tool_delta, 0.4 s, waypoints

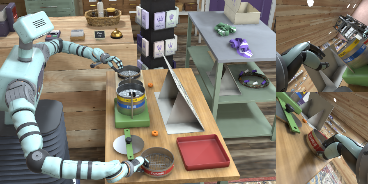R 14 1041 1115, 36 87 32, 65 -49 59, 0, tips 14 34 104, 18 46 105, 4 45 105. L -116 883 1755, 59 58 -57, -42 82 39, 22, tips 13 -22 104, 18 -57 105, 3 -56 105. Base. Camera 1847, 0 51 86, 100 1 0

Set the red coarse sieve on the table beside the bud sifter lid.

R500500499500500500506t501496500i500503500m500503500 L500500500500500500500t500500500i500500500m500499500 B500500500
